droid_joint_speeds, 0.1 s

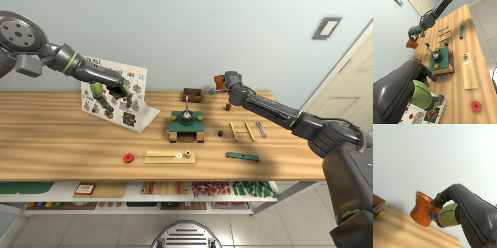R joints 76 36 -81 80 0 -49 84, 742 -205 147, 69 -6 -72, 72 -7 69, 0, tips 15 40 124, 23 53 125, 6 54 125, -10 42 56, -22 42 51. L joints 102 63 -76 106 115 -77 -17, 430 211 244, 0 0 -100, -43 90 0, 22, tips 15 -21 125, 15 -73 126, 7 -43 74, -10 -40 66, -21 -39 59. Torso joints 408. Base. Head 0 46. Camera 105 0 499, 70 0 -72, 0 -100 0

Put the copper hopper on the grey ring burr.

[0.22, 0.39, 0.02, 0.75, 0.37, 0.19, -0.30, 1.00, 0.000, 0.000, 0.000, 0.000, 0.000, 0.000, 0.000, 0.000, 0.000, 0.000, 0.000, 0.000, 0.000, 0.000, 0.000, -0.01, 0.00, 0.00, 0.00, 0.00, 0.00, 0.00, 0.77, 0.000, 0.000, 0.000, 0.000, 0.000, 0.000, 0.000, 0.000, 0.000, 0.000, 0.000, 0.000, 0.000, 0.000, 0.000, 0.002, 0.000, 0.000, 0.00, 0.00, 0.00]
